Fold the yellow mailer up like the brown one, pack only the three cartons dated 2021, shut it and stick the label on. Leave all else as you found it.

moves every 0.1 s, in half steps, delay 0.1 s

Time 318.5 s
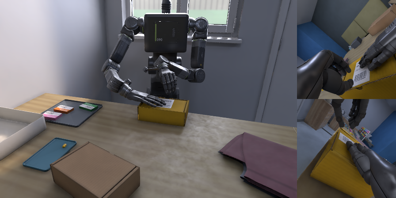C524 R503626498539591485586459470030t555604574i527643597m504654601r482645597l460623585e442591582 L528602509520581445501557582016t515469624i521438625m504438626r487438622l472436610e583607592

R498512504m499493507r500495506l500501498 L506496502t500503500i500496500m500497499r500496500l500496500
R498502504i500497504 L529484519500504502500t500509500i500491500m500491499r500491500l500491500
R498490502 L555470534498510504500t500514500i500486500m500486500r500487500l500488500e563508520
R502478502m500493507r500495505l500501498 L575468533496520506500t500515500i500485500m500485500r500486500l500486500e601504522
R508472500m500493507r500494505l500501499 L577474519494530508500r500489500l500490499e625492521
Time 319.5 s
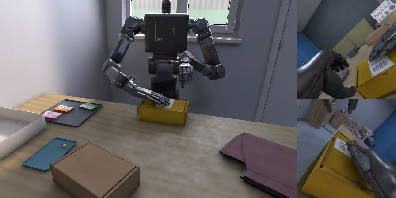C524 R509622496536593488587462469027t555604574i527643598m504649607r482642600l460624585e444590579 L550594515494578438520562576052t515486624i521420625m504420625r487419622l472418609e622601600

R502522500 L572478507492538512500
R500524502i500499500l500501498 L570478505492538510500
R498524502i500501498 L568480503492534510500
R498522502i500501498 L544486502496522508500
R498514502m501499502l500501499 L518494501
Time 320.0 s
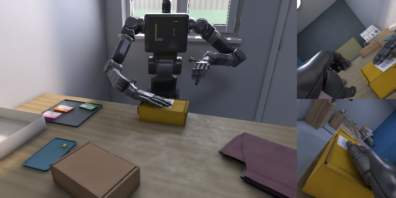C524 R510626496537592487587461470030t555604574i527643597m504655600r482646596l460623586e446591579 L567589517468573439536569563052t515487624i521420625m504420625r487419622l472418609e653578609

R498492502i500500499m501498503r500498502
R498470508i500499500r500498503
R505462534504500510500i500500498m501499501r500498503l499502497e466490511
R512470564505500514500m500499500r500499501l500501498
R513494568504500512500m500500499
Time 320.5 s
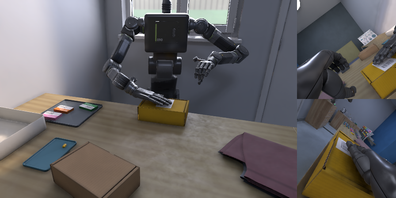C524 R510622498535593488588463469029t555604574i526642599m505653603r482645598l460624584e443590580 L569588517464572441537569562052t515487624i521420625m504420625r487419622l472418609e656574610

R508512550502500508500r500501499
R505528526l500501498
R500536508l499501498
R500526500i500501499m499499501r500501499
R498514502i500496504m499499502r500499500l499502497
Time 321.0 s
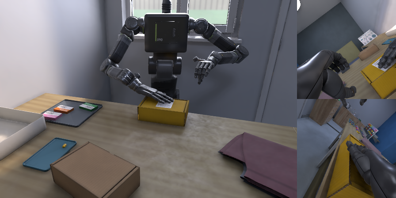C524 R513625508530595489589468468030t555604574i526644597m505655600r482646596l461622587e439592586 L569588517464572440537570562052t515487624i521420625m504420625r487419622l472418609e656574610

R498490502i501499500m499499502r500498502l500501498
R492470502i501497502m500498503r500499501
R466466507i501499500m500497504r500498502l500500499
R439476514i500501499m500499502r500499501l500499500
R435500519i500501499
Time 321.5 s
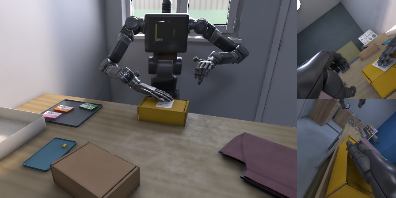C524 R510621509529595489590469468029t555604574i527642598m504654602r482646597l461621588e437591587 L569588517464572441537570562052t515487624i521420625m504420625r487419622l472418609e656574610

R451518514m500500499l499503496
R476532507l499504495
R490536500
R498526500
R500514502i500499501m500499502
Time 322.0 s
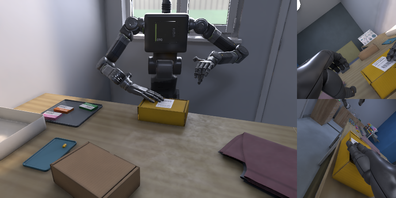C524 R500625512530595489589468469031t555604574i527644596m505655599r482646596l461621588e432591592 L569588517464572440537570562052t515487624i521420625m504420625r487419622l472418609e656574610

R500490500i500499502m500499502l499502497
R498470494i500499502m500498503r500497503
R493468466500500498500i500499502m500497504r500498503l500500499
R488482438498500492500m500498502r500500501l500499500
R487508434498500490500m500499501r500501500
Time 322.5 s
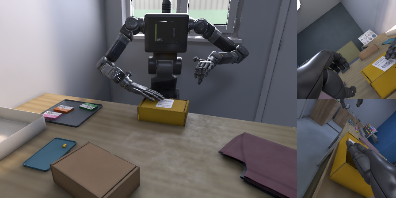C524 R500622510531595488589467469030t555604574i527644597m504654601r482644598l460621588e432590590 L569588517464572441537570562052t515487624i521420625m504420625r487419622l472418609e656574610

R490524450l500503496
R493536476498500496500i500500499r500501498
R496534492498500498500
R498526500r500501499
R498520502i500499501r500499501
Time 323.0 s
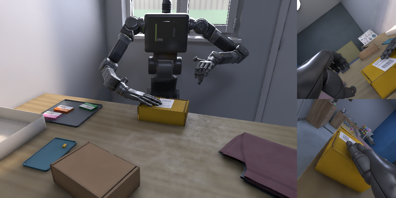C524 R498626499537592486587461470031t555604574i527644595m505655600r483646596l461622587e439590584 L569588517464572440537570562052t515487624i521420625m504420625r487419622l472418609e656574610

Ri500499502r500499500l498501498
Ri500499502m499497504r500499501l498501498
Rm499496504r500498501
Ri500497503r500497503l498500498
Ri500497504m499495505r500496504l498500498
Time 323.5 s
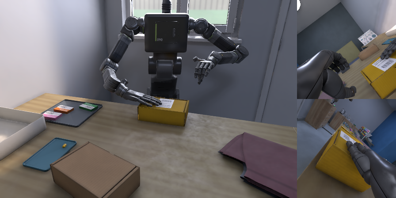C524 R498627499538591485586459470032t555604574i527645594m505656599r482647594l461623585e439591584 L569588517464572440537570562052t515487624i521420625m504420625r487419622l472418609e656574610

Ri500497504r500497503l498500498
Rr500498502l498500497
Rr500498502l498501496 L496500498
Ri500496505r500498503
hold
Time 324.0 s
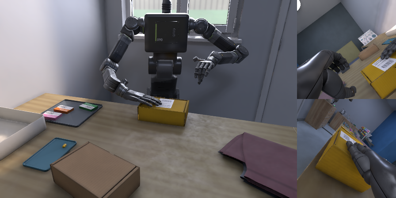C524 R498627499538591485586459470032t555604574i527645595m504655599r482647594l459623583e439591584 L569588517464572440537570562052t515487624i521420625m504420625r487419622l472418609e656574610

Ri500495505m500495506r500497504l501498503
Ri500495505r500496505l502498504 L498498498500502500500
Ri500495505m499495507r500495506
R496496502m499495507l501500501
R496470502i500495505m499493508r500495506l501500501 L500500498
